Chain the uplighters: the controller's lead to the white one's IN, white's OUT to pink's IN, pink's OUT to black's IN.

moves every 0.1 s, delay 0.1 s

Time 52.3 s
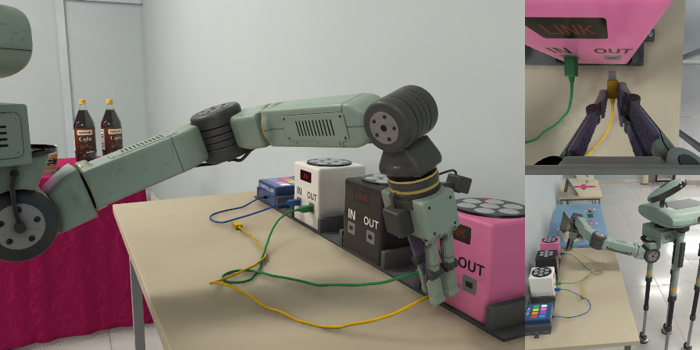C510 R559566402528595512539500408016e480518460

hold
R501499500499500501500
R503499501499500502500
R504500502498499503500
R505500502498500504500
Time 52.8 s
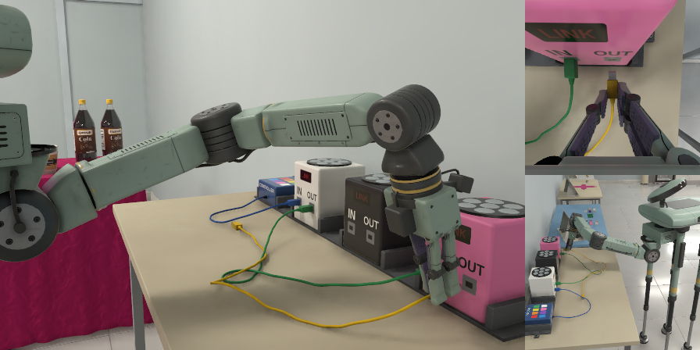C510 R560566402527596511539500408016e480519459

R505499502498500504500
R505499502499500503500
R505499502499500503500
R505499502499500503500
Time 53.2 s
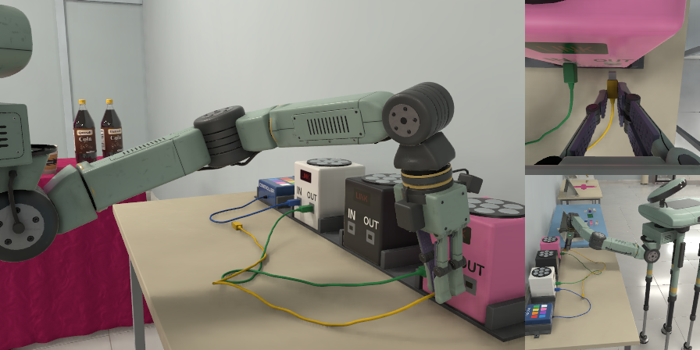C510 R562566403522597509539500408016e482520457

R505499502499500503500
R505499502499500502500
R505499502
R506500502
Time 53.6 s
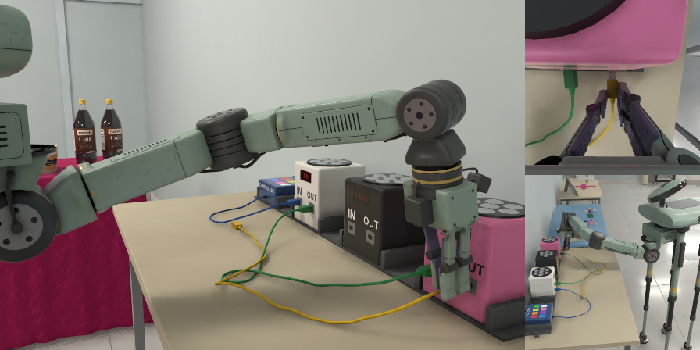C510 R564566404517598507539500408016e483521455

R506500503
R506500503
R507500503
R506500503
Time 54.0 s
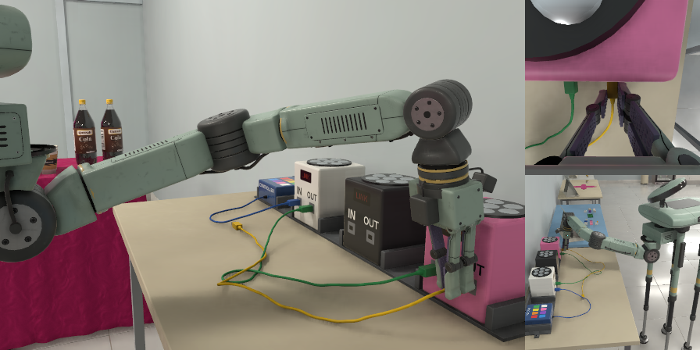C510 R566566405517598507539500408016e484521453

R508500504
R509500504
R510500505
R510500505
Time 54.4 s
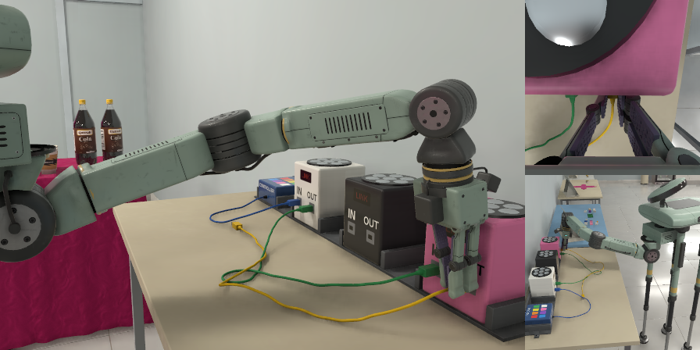C510 R567566405516598507539500408016e484521452

R512500505
R500501500500499498500
R500501500
hold
